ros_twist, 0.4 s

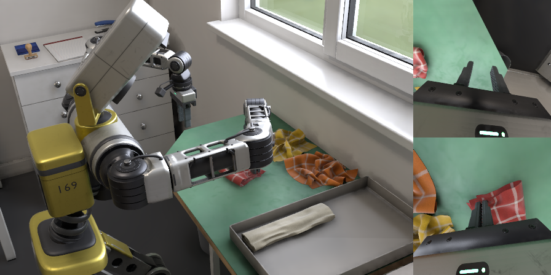R 497 8 21, 0 0 -100, -100 -8 0, 3. L 380 273 102, 0 0 -100, 1 100 0, 40. Base. Camera -151 -1078 875, 35 79 -50, 90 -44 -5

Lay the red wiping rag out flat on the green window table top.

right_twist: {linear: {x: -0.003, y: 0.003, z: 0.032}, angular: {x: 0.00, y: 0.00, z: 0.00}}
right_gripper: {position: 0.006}
left_twist: {linear: {x: 0.000, y: 0.000, z: 0.000}, angular: {x: 0.00, y: 0.00, z: 0.00}}
left_gripper: {position: 0.040}
cmd_vel: {linear: {x: 0.000, y: 0.000}, angular: {z: 0.000}}
